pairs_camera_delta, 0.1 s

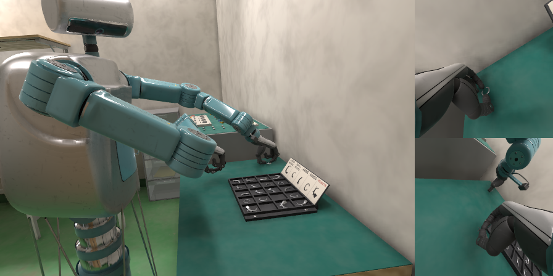R 29 131 910, 8 97 24, 90 -17 39, 0, tips 18 38 106, 19 53 107, 6 44 64. L 260 112 1059, 9 97 23, -92 17 -36, 9, tips 17 -30 106, 18 -64 107, 7 -43 74. Base. Camera 372, -8 -97 -23

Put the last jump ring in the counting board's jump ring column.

R: position x=+6 y=+1 z=-10 thumb thumb_x=+0 thumb_y=+3 thumb_z=-1 index index_x=+0 index_y=-3 index_z=-1 middle middle_x=+0 middle_y=+2 middle_z=-1 | L: position x=+0 y=+2 z=+0 rotation rx=+0.0 ry=+0.0 rz=+0.2 grip=-7 thumb thumb_x=+0 thumb_y=-5 thumb_z=+0 index index_x=+0 index_y=+5 index_z=+0 middle middle_x=+0 middle_y=+0 middle_z=+0 | base forward=+0 left=+0 turn_left=+0.0
